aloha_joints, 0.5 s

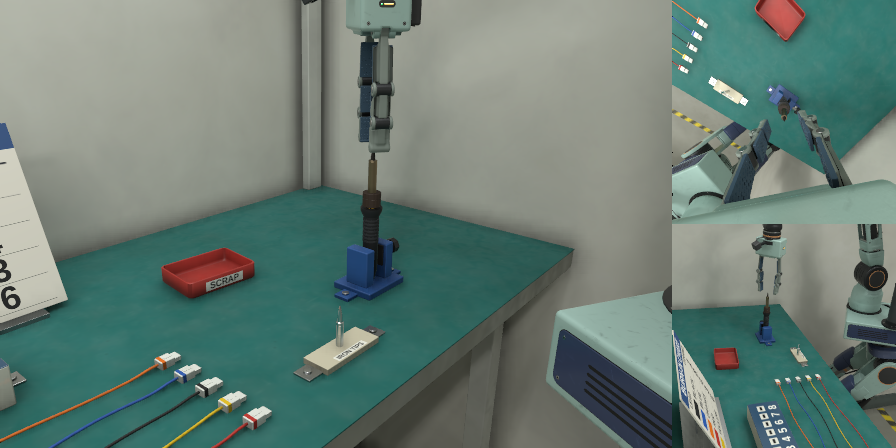R joints -27 10 4 102 -1 68 131, 406 217 221, 1 -1 -100, 98 -17 1, 50. Torso joints 278. Camera -281 518 361, 88 -32 -34, -34 -94 1
[-0.466, 0.176, 0.072, 1.782, -0.023, 1.182, 2.292, 0.36, 0.278]

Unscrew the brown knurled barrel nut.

[-0.730, 0.244, -0.226, 1.879, 0.052, 1.029, 3.003, 0.36, 0.277]
